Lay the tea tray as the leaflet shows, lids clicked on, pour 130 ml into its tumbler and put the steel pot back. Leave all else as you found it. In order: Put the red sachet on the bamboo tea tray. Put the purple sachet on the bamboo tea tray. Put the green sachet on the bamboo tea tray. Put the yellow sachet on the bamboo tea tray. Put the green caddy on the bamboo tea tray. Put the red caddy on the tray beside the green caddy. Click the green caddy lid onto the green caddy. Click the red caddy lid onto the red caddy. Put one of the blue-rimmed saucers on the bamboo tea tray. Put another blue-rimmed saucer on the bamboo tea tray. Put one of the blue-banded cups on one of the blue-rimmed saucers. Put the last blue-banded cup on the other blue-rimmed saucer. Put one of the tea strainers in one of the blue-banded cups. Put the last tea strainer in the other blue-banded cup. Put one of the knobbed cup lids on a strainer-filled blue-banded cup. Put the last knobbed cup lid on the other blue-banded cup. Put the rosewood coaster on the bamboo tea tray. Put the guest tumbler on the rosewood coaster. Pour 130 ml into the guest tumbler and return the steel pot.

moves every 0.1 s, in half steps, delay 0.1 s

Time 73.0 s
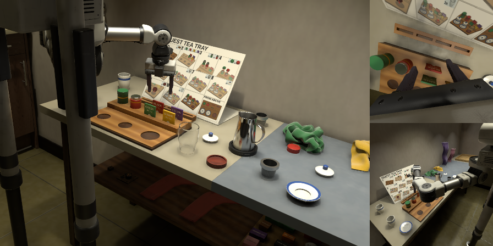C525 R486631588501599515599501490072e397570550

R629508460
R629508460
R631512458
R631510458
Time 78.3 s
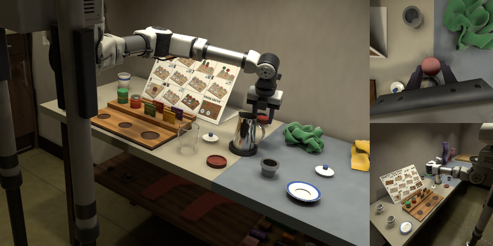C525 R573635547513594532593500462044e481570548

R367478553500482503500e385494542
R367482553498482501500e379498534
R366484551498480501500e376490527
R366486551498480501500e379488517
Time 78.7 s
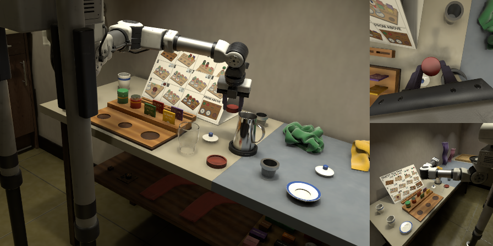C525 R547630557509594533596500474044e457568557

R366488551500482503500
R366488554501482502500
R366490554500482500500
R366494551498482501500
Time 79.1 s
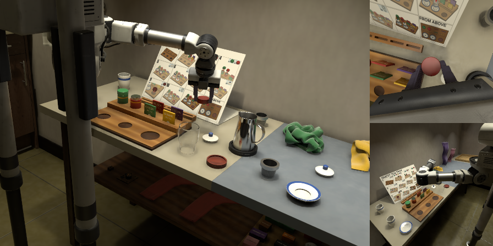C525 R520627567505594534599500486044e431566559

R366496551498482501500
R366498551500480500500
R367500553500480500500
R369504552501482502500
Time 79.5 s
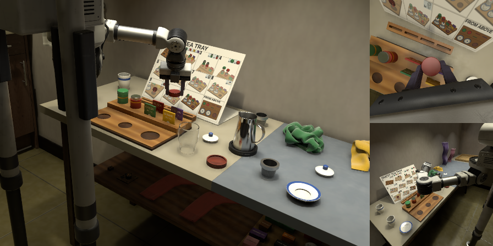C525 R494627578501594534600499499044e406565554

R369508552500482503500
R371514550498482501500
R386522544500484500500
R415532533500488500500
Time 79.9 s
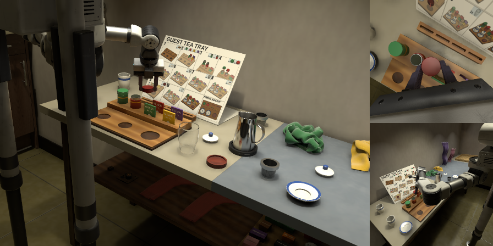C525 R468629588496594533599500512044e386565544

R450528520
R479516508
hold
hold
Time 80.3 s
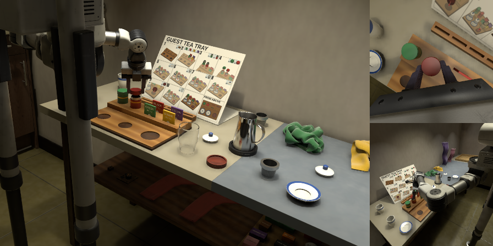C525 R459633591495594533599500515044e378567538

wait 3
R502500499
hold
R502500499
hold
hold
R500510500
R500520500
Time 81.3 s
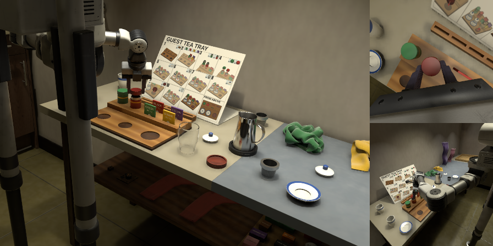C525 R459633591495594533599500515044e379567538

R500526500
R501526502
R500524500
R500518500
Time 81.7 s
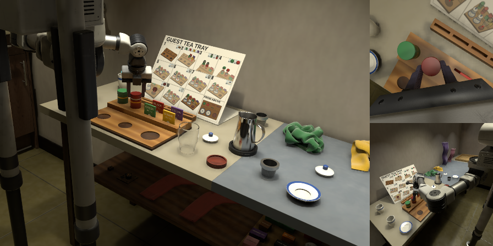C525 R459638591495594533599500515044e379569538

R500514500
R500512500
R500498500
R500486500
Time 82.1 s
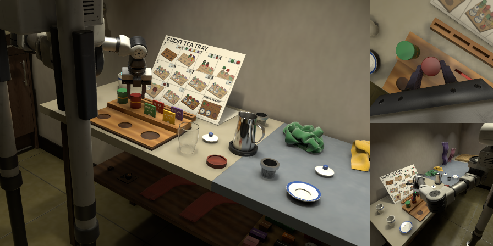C525 R459638591495594534599500515044e379570539

R500484500
R500488500
hold
hold
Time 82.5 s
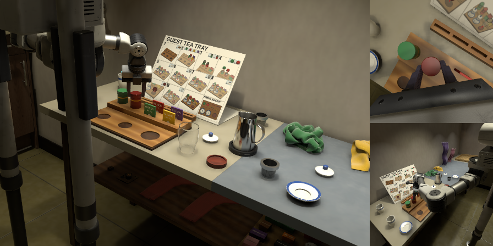C525 R459636591495594533599500515044e379569538

R500488500
R502478499
R500480497
hold
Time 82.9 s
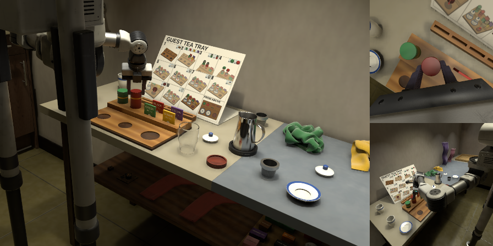C525 R459634591495594533599500515044e379567538

hold
hold
R501510502
R500520503
R501526502
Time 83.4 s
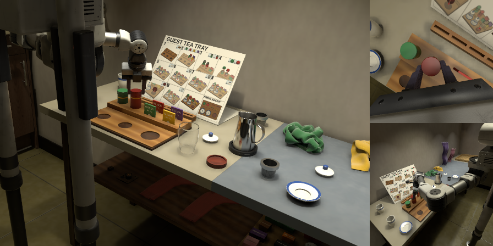C525 R459635591495594533599500515044e379567538

R500524500
R500522500
R500518500502500499500
R500514500
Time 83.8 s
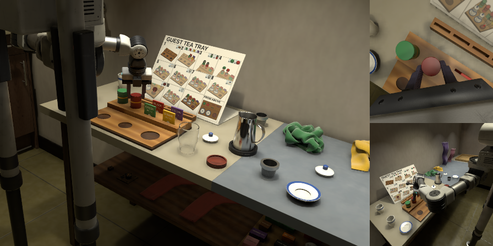C525 R459638591495594533599500515044e379569539

hold
R501506502
R501498502
R501488502
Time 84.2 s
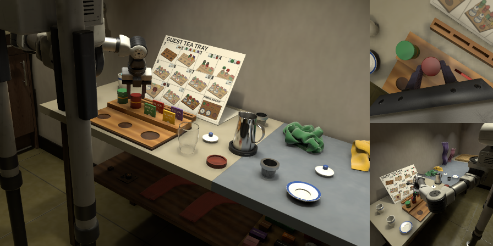C525 R459638591495594534599500515044e379570538

R500482500
R500484500
hold
hold
